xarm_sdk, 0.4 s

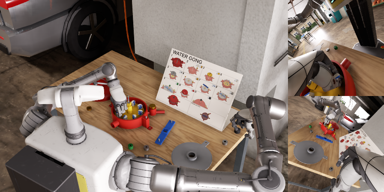R 613 -401 174, 0 1 -100, 39 92 0, 24, tips 15 23 122, 17 78 124, 7 47 80, -11 44 72. L 572 223 51, 0 -1 -100, 49 87 -1, 4, tips 16 -36 134, 17 -64 136, 7 -48 74, -10 -44 65. Base. Camera -535 -661 1273, 66 43 -62, 52 -85 -3
right.set_servo_cartesian([613.5, -400.6, 173.7, 179.7, -0.2, 157.0])
right.set_gripper_position(195)
right.move_thumb(15.1, 22.5, 121.8)
right.move_index(17.2, 78.2, 123.6)
right.move_middle(6.9, 46.8, 80.2)
right.move_ring(-10.7, 43.9, 71.5)
left.set_servo_cartesian([571.9, 222.8, 50.8, -179.4, 0.4, 150.4])
left.set_gripper_position(31)
left.move_thumb(16.1, -35.8, 134.4)
left.move_index(17.3, -63.8, 135.7)
left.move_middle(7.0, -47.7, 74.0)
left.move_ring(-10.5, -44.5, 64.9)
base.move(0.0, 0.0, 0.0)

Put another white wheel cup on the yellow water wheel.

right.set_servo_cartesian([613.2, -400.2, 174.1, 179.7, -0.2, 157.0])
right.move_thumb(14.4, 22.5, 121.7)
right.move_index(17.2, 78.4, 123.6)
right.move_middle(6.9, 46.8, 80.3)
right.move_ring(-10.7, 43.9, 71.6)
left.set_servo_cartesian([564.0, 198.2, 50.5, -179.5, 0.3, 174.1])
left.set_gripper_position(0)
left.move_thumb(17.0, -42.3, 132.8)
left.move_index(18.1, -57.7, 134.0)
left.move_middle(6.9, -47.6, 74.0)
left.move_ring(-10.5, -44.0, 65.2)
base.move(0.2, 0.0, 0.0)
